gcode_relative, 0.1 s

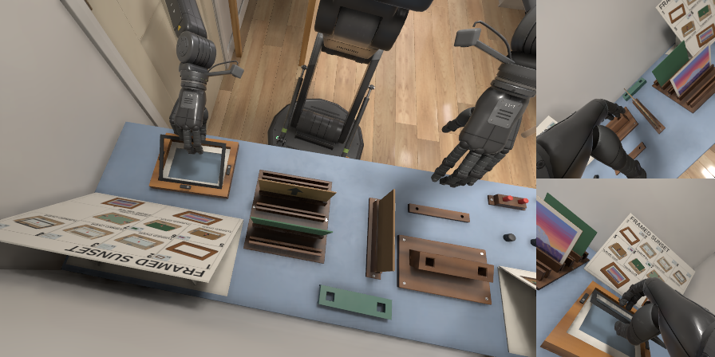R 497 -283 847, 35 8 -93, 92 18 36, 27, tips 15 26 124, 23 68 125, 6 68 125, -10 39 64, -22 40 57. L 398 246 993, 0 0 -100, -100 0 0, 96, tips 15 12 123, 21 -106 124, 4 -106 125, -13 -107 122, -28 -104 102. Base. Camera 735 -5 1446, -33 -12 -94, -35 94 1

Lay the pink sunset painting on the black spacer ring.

T1 G91 G1 X-0.6 Y-0.6 Z-7.3 A-0.4 B1.2 C0.0 S35.3
T1 M100 (thumb) -0.1 -5.0 0.0
T1 M100 (index) 0.0 5.1 0.0
T1 M100 (middle) 0.0 4.9 0.0
